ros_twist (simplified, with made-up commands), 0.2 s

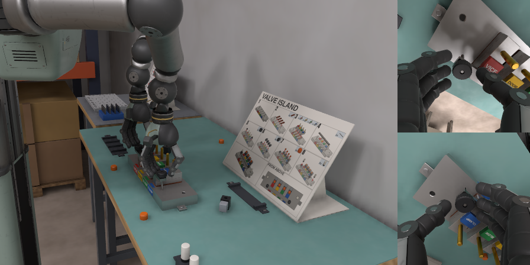R 396 -146 95, 0 0 -100, -93 37 0, 35, tips 0 -27 145, 23 25 146, 0 26 147, -23 25 147. L 316 72 95, 0 0 -100, 80 -60 0, 34, tips 0 26 145, 23 -24 146, 0 -25 147, -23 -24 146. Base. Camera 399 -1098 534, 10 94 -32, 100 -9 4

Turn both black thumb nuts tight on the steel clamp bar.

right_twist: {linear: {x: -0.002, y: 0.007, z: -0.004}, angular: {x: 0.00, y: 0.02, z: 2.26}}
right_gripper: {position: 0.034}
right_thumb: {thumb_x: 0.000, thumb_y: 0.000, thumb_z: 0.000}
right_index: {index_x: 0.000, index_y: 0.000, index_z: 0.000}
right_middle: {middle_x: 0.000, middle_y: 0.000, middle_z: 0.000}
right_ring: {ring_x: 0.000, ring_y: 0.000, ring_z: 0.000}
left_twist: {linear: {x: 0.000, y: 0.007, z: 0.000}, angular: {x: 0.04, y: -0.02, z: 2.21}}
left_gripper: {position: 0.035}
left_thumb: {thumb_x: 0.000, thumb_y: 0.000, thumb_z: 0.000}
left_index: {index_x: 0.000, index_y: 0.000, index_z: 0.000}
left_middle: {middle_x: 0.000, middle_y: 0.000, middle_z: 0.000}
left_ring: {ring_x: 0.000, ring_y: 0.000, ring_z: 0.000}
cmd_vel: {linear: {x: 0.000, y: 0.000}, angular: {z: 0.00}}
